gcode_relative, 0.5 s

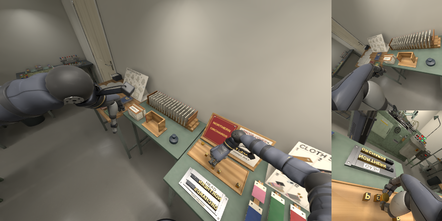R 421 -349 923, 1 0 -100, -32 95 0, 18, tips 15 32 124, 23 65 125, 6 64 125, -10 41 57, -22 41 51. L 458 144 1320, 0 0 -100, -100 0 0, 96, tips 15 12 123, 21 -106 124, 4 -106 125, -13 -107 122, -28 -104 102. Base. Camera 135 -8 1618, 76 -7 -65, -10 -100 0

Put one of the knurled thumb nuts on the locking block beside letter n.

T1 G91 G1 X-21.1 Y50.9 Z0.1 A-0.2 B0.0 C43.7 S3.0
T1 M100 (little) -0.4 0.9 -0.7
